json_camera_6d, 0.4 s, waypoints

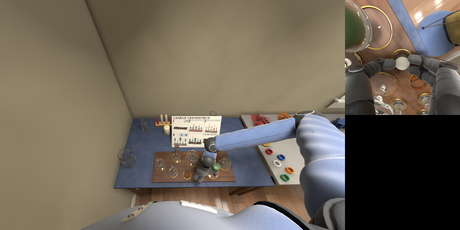R 210 443 866, 0 68 73, -59 59 -55, 27, tips 0 -27 159, 15 21 160, -15 24 161. Base. Camera 985, 0 -68 -74
{"arm": {"position": [0.210, 0.443, 0.866], "rotation": [0.806, 0.434, -0.404, -0.593, 0.591, -0.548], "gripper": 0.027, "thumb": [0.000, -0.027, 0.159], "index": [0.015, 0.021, 0.160], "middle": [-0.015, 0.024, 0.161]}, "base": [0.000, 0.000, 0.000]}

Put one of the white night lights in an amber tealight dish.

{"arm": {"position": [0.210, 0.443, 0.866], "rotation": [0.806, 0.433, -0.404, -0.592, 0.591, -0.548], "gripper": 0.034, "thumb": [0.000, -0.031, 0.159], "index": [0.015, 0.025, 0.160], "middle": [-0.015, 0.028, 0.161]}, "base": [0.000, 0.000, 0.000]}
